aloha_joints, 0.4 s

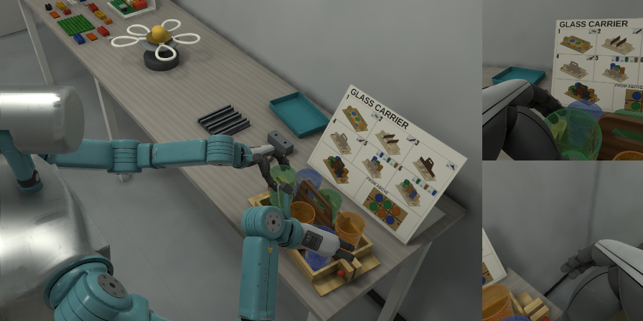R joints 48 36 -29 116 7 -102 110, 597 -299 201, 60 22 -77, 34 -94 0, 90, tips 15 -6 124, 22 99 125, 4 99 125. L joints 65 -1 -51 76 7 -75 97, 667 -50 164, 33 -52 -79, -85 -53 0, 70, tips 15 -5 124, 21 -90 125, 4 -89 125. Torso joints 260. Base. Camera 40 -683 1086, 44 57 -70, 80 -60 1
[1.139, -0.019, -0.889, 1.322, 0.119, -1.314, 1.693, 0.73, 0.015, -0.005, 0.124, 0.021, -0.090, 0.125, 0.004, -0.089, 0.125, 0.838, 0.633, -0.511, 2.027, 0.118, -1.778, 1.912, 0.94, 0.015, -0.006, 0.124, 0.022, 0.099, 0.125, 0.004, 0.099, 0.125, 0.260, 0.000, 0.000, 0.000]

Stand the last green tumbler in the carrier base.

[1.118, -0.017, -0.896, 1.313, 0.103, -1.289, 1.701, 0.57, 0.016, -0.014, 0.124, 0.021, -0.083, 0.125, 0.004, -0.085, 0.125, 0.837, 0.634, -0.511, 2.027, 0.118, -1.778, 1.912, 0.93, 0.015, -0.006, 0.124, 0.022, 0.099, 0.125, 0.004, 0.100, 0.125, 0.260, 0.000, 0.000, 0.000]
